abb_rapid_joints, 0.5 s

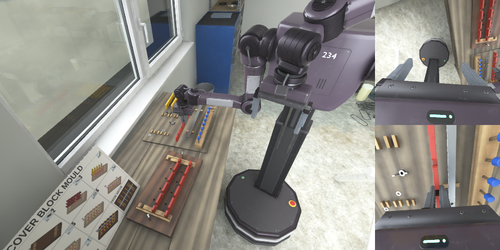R joints -6 -8 66 106 18 -96 77, 169 -539 83, -1 0 -100, -33 94 0, 8. L joints 159 4 -126 110 -34 55 -158, 376 -24 479, 0 0 -100, 0 -100 0, 110. Torso joints 854. Base. Camera 854 46 854, -58 -47 -66, -60 80 -5
T_ROB_R: MoveAbsJ [-6.2,-8.0,66.0,105.6,17.6,-96.1,76.8], vmax, fine, tool0;
T_ROB_R: g_MoveTo 8.2;
T_ROB_L: MoveAbsJ [158.9,3.5,-126.1,110.1,-34.4,54.8,-157.7], vmax, fine, tool0;
T_ROB_L: g_MoveTo 110.0;
Set_torso [854.4];
Set_base [0.0,0.0,0.0];

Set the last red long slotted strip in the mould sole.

T_ROB_R: MoveAbsJ [-5.8,-1.3,44.2,101.5,23.8,-97.0,94.4], vmax, fine, tool0;
T_ROB_R: g_MoveTo 0.2;
T_ROB_L: MoveAbsJ [158.9,3.6,-126.0,110.2,-34.4,54.8,-157.6], vmax, fine, tool0;
Set_base [0.0,0.1,0.0];
